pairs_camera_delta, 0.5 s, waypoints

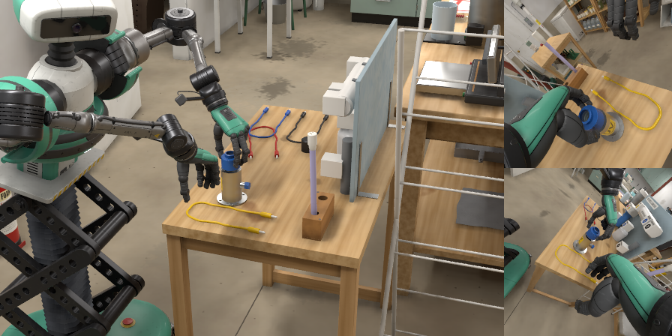R -136 51 1724, 2 89 46, 44 -42 80, 59, tips 15 10 124, 21 84 125, 4 84 125, -12 85 122, -27 84 111. L -59 -27 1939, 2 89 45, -71 -31 63, 50, tips 15 -15 125, 24 -80 126, 6 -79 126, -10 -42 56, -22 -42 51. Base. Camera 1760, -2 -89 -46

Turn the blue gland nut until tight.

R: position x=+0 y=+1 z=+0 rotation rx=+0.0 ry=+0.0 rz=+0.1 grip=-1 thumb thumb_x=+0 thumb_y=+0 thumb_z=+0 index index_x=+0 index_y=+0 index_z=+0 middle middle_x=+0 middle_y=+0 middle_z=+0 ring ring_x=+0 ring_y=+0 ring_z=+0 little little_x=-1 little_y=+4 little_z=-1 | L: position x=+2 y=+0 z=+0 rotation rx=-1.0 ry=-53.4 rz=-27.5 grip=+11 thumb thumb_x=+0 thumb_y=+6 thumb_z=+0 index index_x=-1 index_y=-5 index_z=+0 middle middle_x=+0 middle_y=-6 middle_z=-1 ring ring_x=+0 ring_y=+1 ring_z=+7 little little_x=+1 little_y=+3 little_z=+7 | base forward=+0 left=+0 turn_left=+0.0
